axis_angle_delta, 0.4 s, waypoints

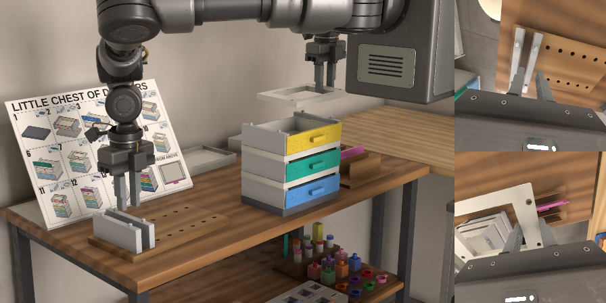R 444 -211 1020, 0 -1 -100, -9 -100 1, 34. L 458 454 875, 0 0 -100, 0 -100 0, 24. Camera -586 1286 1361, 65 -71 -28, -74 -68 0

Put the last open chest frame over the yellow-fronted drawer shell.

right position: -4.8 9.8 -0.1; rotation: 0.63 0.49 -0.61 0.8; gripper: 0.0
left position: 0.0 0.1 0.0; rotation: -0.35 0.31 -0.88 0.5
